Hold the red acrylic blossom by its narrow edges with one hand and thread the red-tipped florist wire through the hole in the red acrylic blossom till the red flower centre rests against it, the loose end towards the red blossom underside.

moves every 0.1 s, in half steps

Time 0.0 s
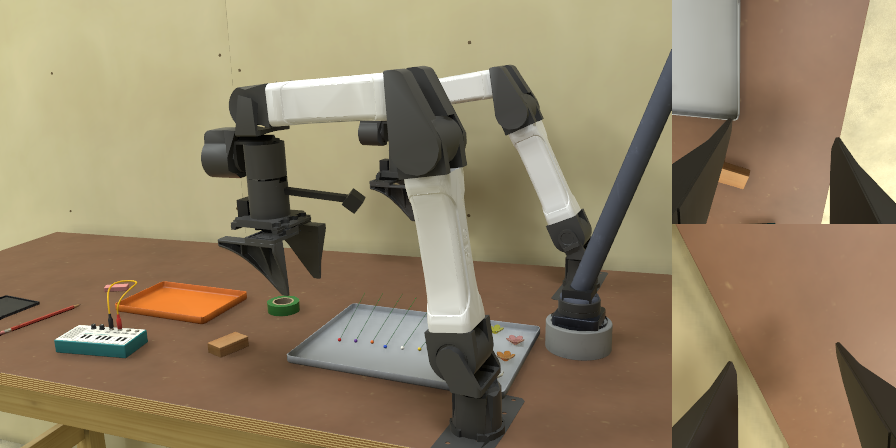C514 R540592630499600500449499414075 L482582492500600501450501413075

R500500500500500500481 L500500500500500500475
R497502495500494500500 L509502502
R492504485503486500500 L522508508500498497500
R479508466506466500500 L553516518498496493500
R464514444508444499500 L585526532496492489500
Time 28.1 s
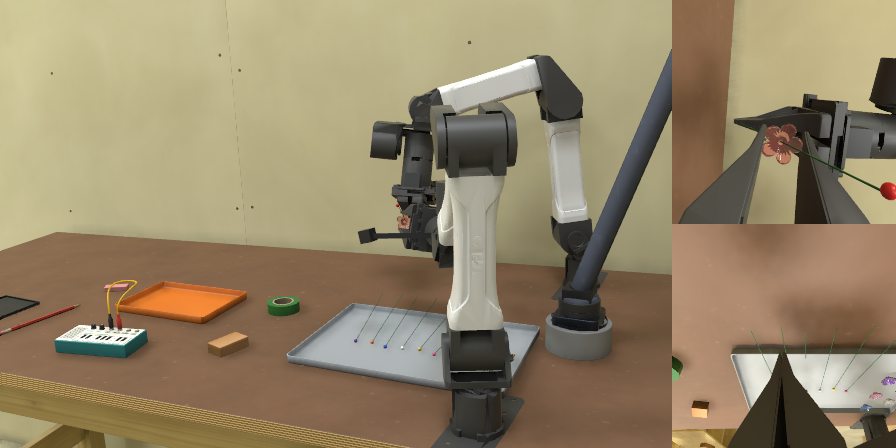C514 R530595587485593467596505471000 L523575564485507599508401508027

R453522453504510495500 L449574421456478419500
R452526449504510495500 L451582415454480417500
R452526449 L455586413454480415500
R449528449504508498500 L461590410453482413500
R447528451504506498500 L466590409454482412500
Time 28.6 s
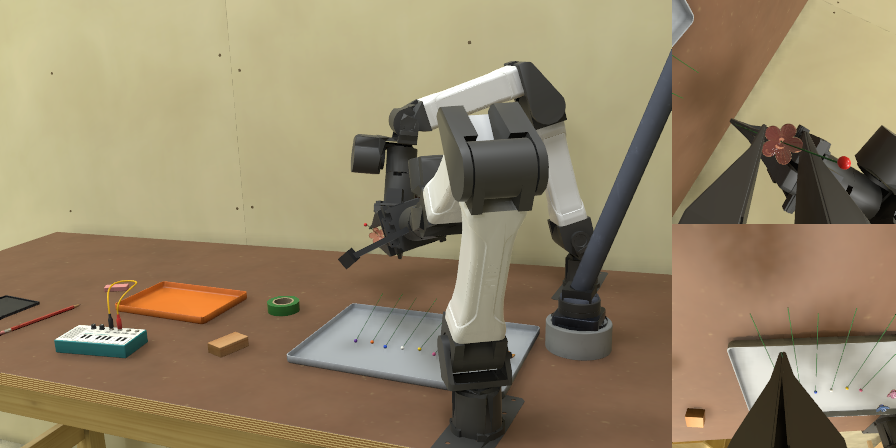C514 R523600577488594469595502470000 L511579551479529593464409520027

R445530451504504498500 L472586406455484410500
R445534451505502497500 L477584403456484409500
R446534452 L483578402459486408500
R449534452503500497500 L489574404462488408500
R450536453503498497500 L491570409465488408500
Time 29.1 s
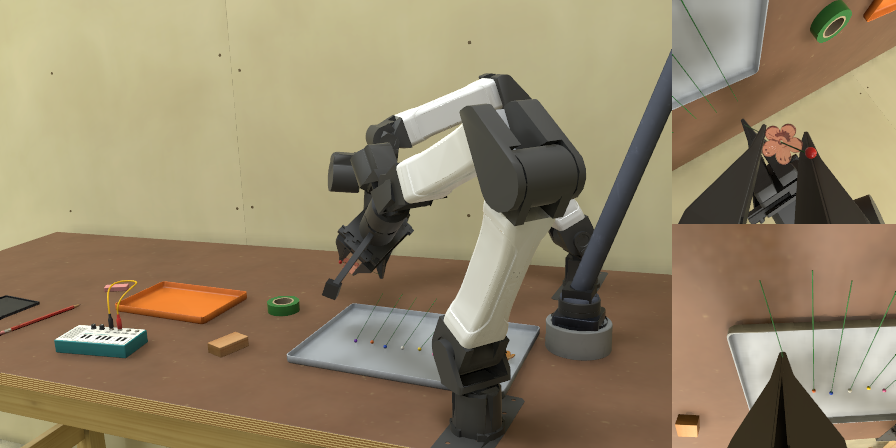C514 R513606567491595470596500471000 L499589536485555582425440526027

R449540452500496497500 L491566414468490408500
R450544450498496496500 L491560417471490410500
R453544453498496496500 L495554422475490414500
R462536458 L506544434481494426500
R474528468497498495500 L516530450488498443500
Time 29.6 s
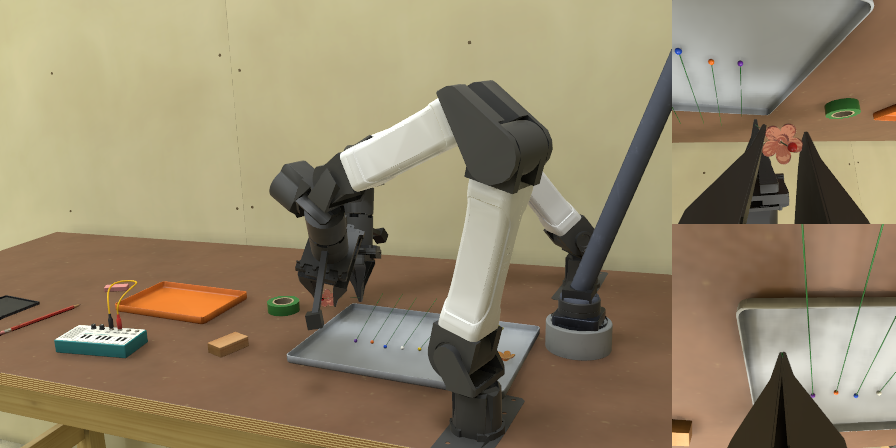C514 R503613558492595470597500474000 L489599522504570571403485521027

R488518480 L524516468494502461500
R499510489
hold
hold
hold
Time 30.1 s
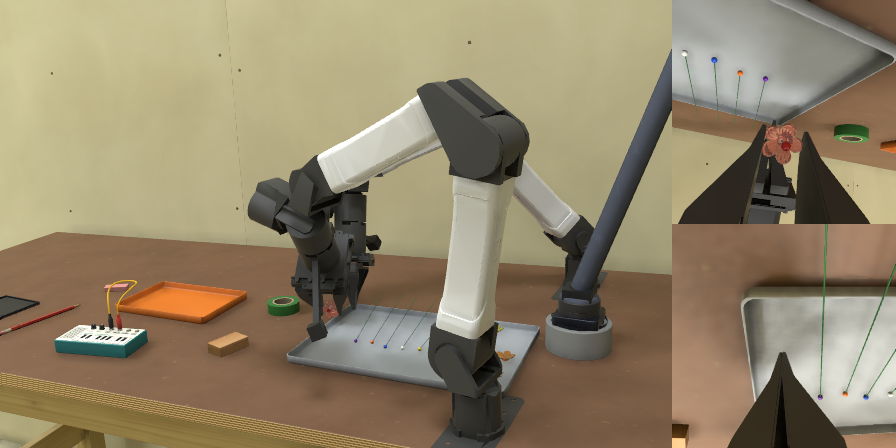C514 R501615556493595469597499475000 L492601518515571569402501521027

hold
hold
hold
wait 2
R504504495497500497500 L503500503
R503506497496500499500
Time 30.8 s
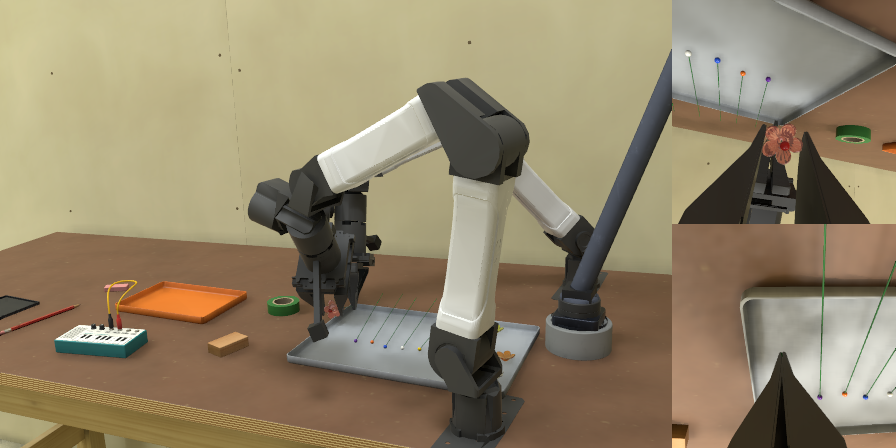C514 R501615556493595469597499475000 L492601518516571569402502521027

R501508498494500500500 L503502503503500500500
R501510498494498500500 L500504503
R496508499 L500504503506498500500
R494504500495496506500 L498502506
R495500503496496505500 L499500507
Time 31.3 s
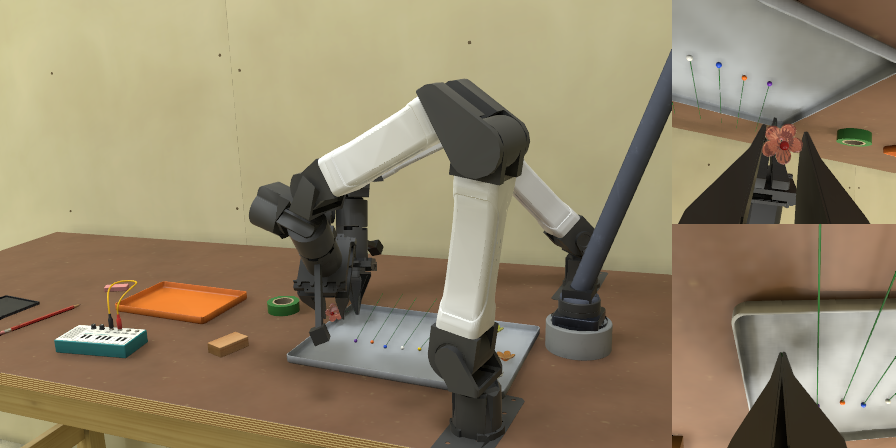C514 R502618557495595468597497475000 L492602517516571569402502520027

R498498506499496504500
R498496509500498503500
R499496510
R499496510502498501500
hold
